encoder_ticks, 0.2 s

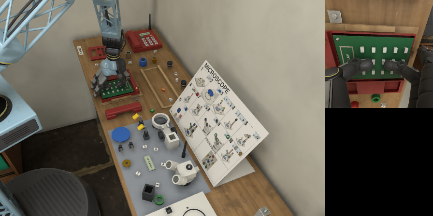R joints 26 46 34 121 -45 31 -115, 585 34 33, -7 4 -100, -92 39 8, 22, tips 0 -25 158, 30 95 176, 0 21 160, -30 95 176. Torso joints 493. Base. Camera 21 -802 933, 51 46 -72, 70 -71 5
2343,2566,2437,3427,1535,2398,737,22,0,-25,158,30,95,176,0,21,160,-30,95,176,493,0,0,2048

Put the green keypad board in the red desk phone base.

2343,2567,2437,3426,1535,2398,737,22,0,-26,158,30,96,176,0,22,160,-30,95,176,493,0,0,2048
